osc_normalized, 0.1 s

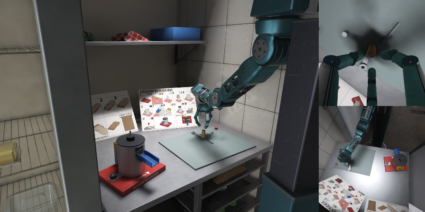R 631 -64 96, 0 -1 -100, -38 93 -1, 40, tips 0 -28 153, 25 14 153, -24 14 153. Base. Camera -501 546 601, 92 -26 -29, -27 -96 -1

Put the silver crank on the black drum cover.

[0.000, -0.003, -0.062, 0.007, 0.002, 0.006, 0.61, 0.000, 0.009, 0.000, -0.008, -0.004, 0.000, 0.006, -0.003, 0.000, 0.000, 0.000, 0.000]
